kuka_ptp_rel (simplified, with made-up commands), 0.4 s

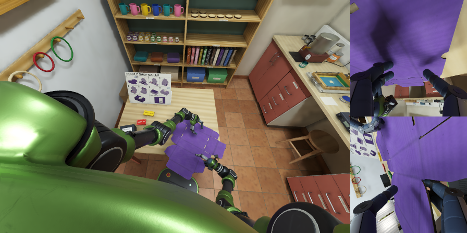R joints 21 -8 56 93 -100 56, 322 -72 836, 15 85 -50, -23 -46 -85, 45, tips 0 -31 145, 12 32 147, -12 30 146. L joints -9 26 35 68 -47 128, 550 -9 828, -27 -54 -80, 86 -51 6, 60, tips 0 39 145, 12 -40 147, -12 -38 147. Torso joints 782. Base. Camera 88 25 1771, 47 19 -86, 38 -93 0

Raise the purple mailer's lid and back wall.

R: PTP_REL {A1 -2.39, A2 0.62, A3 5.68, A4 3.35, A5 12.52, A6 26.01}
R: GRIP(33.1)
R: SET_index({index_x 0.0, index_y -1.0, index_z -0.5})
L: PTP_REL {A1 0.00, A2 0.04, A3 -0.09, A4 0.03, A5 0.03, A6 -0.04}
L: GRIP(56.2)
